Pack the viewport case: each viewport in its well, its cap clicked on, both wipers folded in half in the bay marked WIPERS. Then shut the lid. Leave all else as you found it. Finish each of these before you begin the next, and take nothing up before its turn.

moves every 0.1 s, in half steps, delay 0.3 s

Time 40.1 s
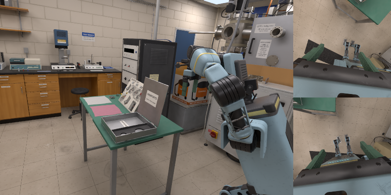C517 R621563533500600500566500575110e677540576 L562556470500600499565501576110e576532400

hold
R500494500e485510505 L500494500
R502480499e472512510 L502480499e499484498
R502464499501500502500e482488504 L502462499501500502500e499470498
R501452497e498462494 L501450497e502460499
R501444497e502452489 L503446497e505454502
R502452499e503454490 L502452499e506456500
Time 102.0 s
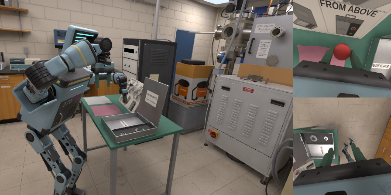C517 R445556469500600500429500430056e390537428 L461627617516599507538500407050e416582676

L539496400500520500500
L539496400499520498500
L540496401499520498500
L542496401500520500500
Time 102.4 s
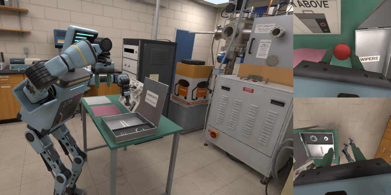C517 R445556469500600500429500430056e390537428 L470626594517599504523500403050e434585659

L541494399500522500500
L539494400499522498500
L540496401499520498500
L539496400499520498500
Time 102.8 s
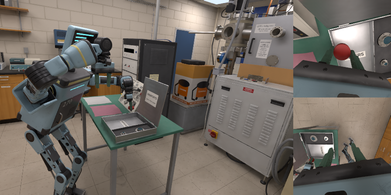C517 R445556469500600500429500430056e390537428 L480625572517599501507500400050e446585639

L539496400499520498500
L540496401500520500500
L539496406500520500500
L534496421499516498500
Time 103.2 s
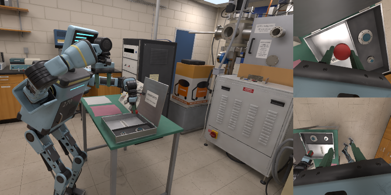C517 R445556469500600500429500430056e390537428 L489624550517598499491500400050e452584618

L524496441499512498500
L512498468
L506498492
hold
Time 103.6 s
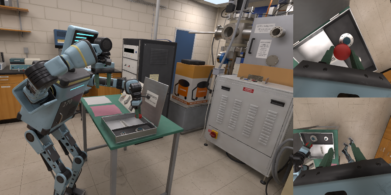C517 R445556469500600500429500430056e390537428 L496624531516599497478501402050e452581598

hold
hold
L504516499
L510536499
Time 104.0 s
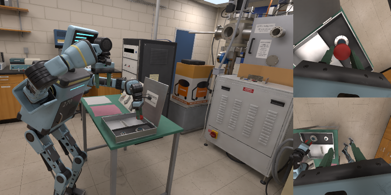C517 R445556469500600500429500430056e390537428 L498623529517598496476500403050e452581597

L512552498
L513562500500502500500
L508558499
L504550499
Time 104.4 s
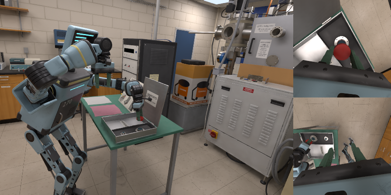C517 R445556469500600500429500430056e390538428 L499628528517599496477500403050e451584596

L502538499
L500528500
L500514500
hold
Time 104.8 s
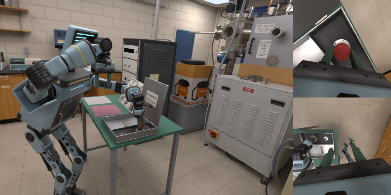C517 R445556469500600500429500430056e390538428 L501641528517599496476500403050e451589595

hold
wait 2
L496500499
L494502500
L496506501
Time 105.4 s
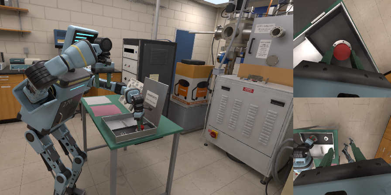C517 R445556469500600500429500430056e390537428 L501643528517598496476500403050e451590595

L501510502
L500514500
L500512500
L500508500
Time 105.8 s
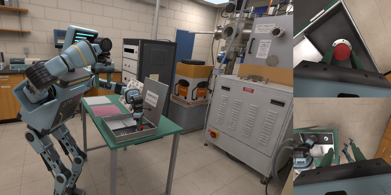C517 R445556469500600500429500430056e390538428 L500645528517598496476500403050e451591596

hold
hold
hold
L500506500
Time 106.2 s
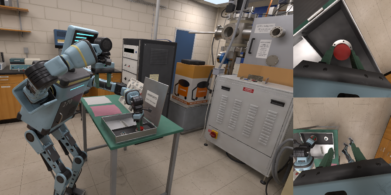C517 R445556469500600500429500430056e390538428 L500647528517598496476500403050e450592596

L500514500
L500518500
L500524500
L500528500
L498530501
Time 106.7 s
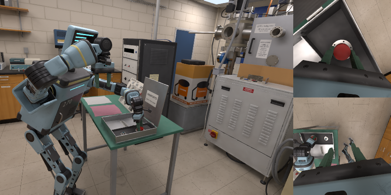C517 R445556469500600500429500430056e390537428 L500647528517598496476500403050e450592595

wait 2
L498520501501500502500
L498508501
L498500501
L498494501
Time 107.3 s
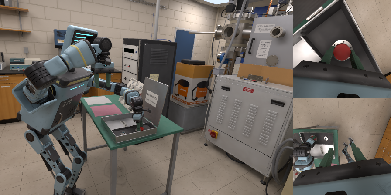C517 R445556469500600500429500430056e390538428 L500647528518598496476500403050e450592596

L498492501
hold
hold
hold
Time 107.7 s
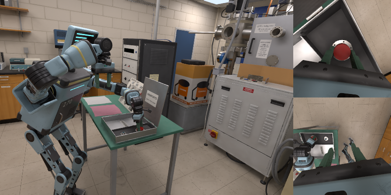C517 R445556469500600500429500430056e390538428 L500647529517598496476500403050e450592596

hold
L500500500
L499502498
hold
L500500500
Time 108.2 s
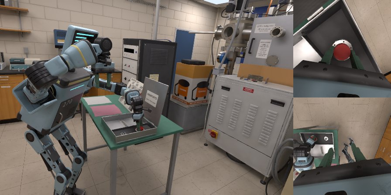C517 R445556469500600500429500430056e390537428 L500647529517598496476500403050e450592596

hold
hold
L500498500500500500515
hold
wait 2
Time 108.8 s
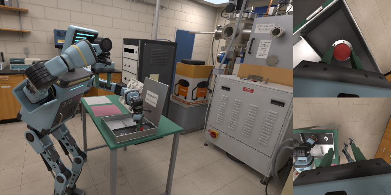C517 R445556469500600500429500430056e390537428 L500647528517598496476500403052e450592596

L498498501
L494476502
L491450505
L485428512500498500500
L478422522500496500500
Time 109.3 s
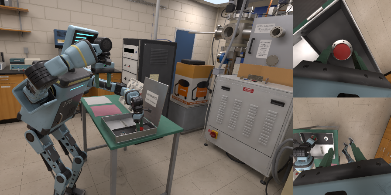C517 R445556469500600500429500430056e390538428 L500646528517598496476500403065e451591596

L470436548500492500500
L463460576500488500500
L460480592499486503500
L459494597499484503500
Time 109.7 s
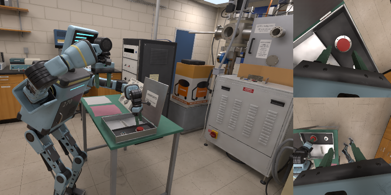C517 R445556469500600500429500430056e390537428 L496631532518598496478500402065e452584605

L460504599501482502500
L459506597501484502500
L459504597501484502500
L460504599501484502500
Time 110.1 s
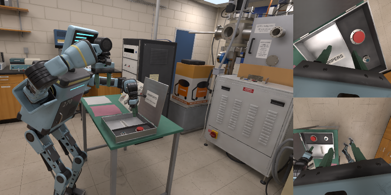C517 R445556469500600500429500430056e390538428 L487627552518598498489499401065e450585627

L460506599501484502500
L461506596501484502500
L461504596500482500500
L459504597500482500500
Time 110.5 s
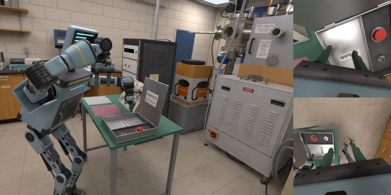C517 R445556469500600500429500430056e390538428 L477627574518598500502500400065e442586647

L459504597501484502500
L461504596501484502500
L461504596501484502500
L459502597501484502500
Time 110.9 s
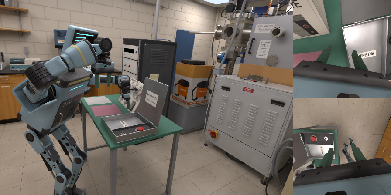C517 R445556469500600500429500430056e390538428 L468628595518598502515499401065e428585666

L459502597500484500500
L461504596500484500500
L461504596501484502500
L459504597501484502500
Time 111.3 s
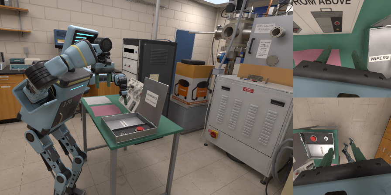C517 R445556469500600500429500430056e390538428 L459629617517599504527500404065e408582681

L461504596500484500500
L461502596500484500500e397476519
L459502597500484500500e401480509
L461504596500484500500e406480503
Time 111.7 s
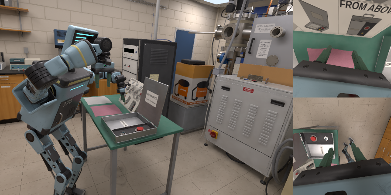C517 R445556469500600500429500430056e390538428 L450630638516599506539500408065e385576690

L459504597501484502500e412478497
L461504594501484502500e421484493
L461502596502482499500e426486490
L462502598502484499500e432486488
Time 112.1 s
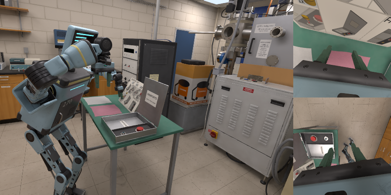C517 R445556469500600500429500430056e390538428 L441630660515599508550499413065e363571691

L460504599501484502500e445490487
L464502597500482500500e456494488
L466504598500480500500e467496490
L471502599500480500500e478500493
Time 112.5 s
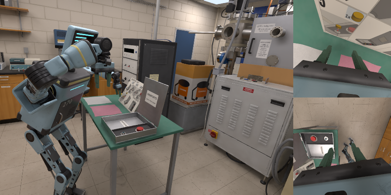C517 R445556469500600500429500430056e390538428 L432631681514599510560500420065e348568688

L478500601503478501500e490500497
L483500603503476501500e503502501
L492500604500474500500e522504507
L502498603500472500500e536506511
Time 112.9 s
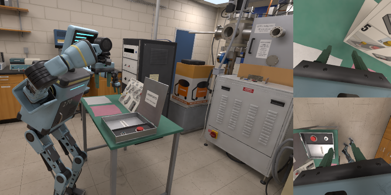C517 R445556469500600500429500430056e390538428 L425631703512599511572499430065e343568687

L514498601501468502500e551510514
L522496600503466501500e567510515
L530496598502466499500e577514514
L530496591502468499500
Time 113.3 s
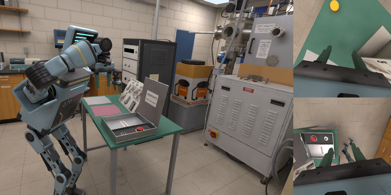C517 R445556469500600500429500430056e390537428 L423631726509599513585499447065e351570689

L528494575502474499500
L522496556503480501500
L513498531503488501500
hold
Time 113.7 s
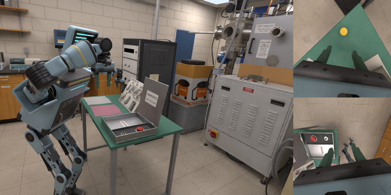C517 R445556469500600500429500430056e390538428 L429630747506599515595499469065e368573691

hold
hold
hold
hold
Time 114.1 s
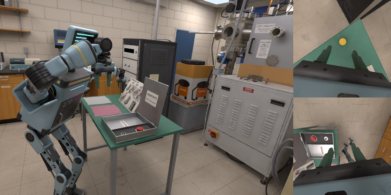C517 R445556469500600500429500430056e390538428 L431630753504599516597500476065e373573691

L503518503500500500489
L505540509
L505558513
L505568513
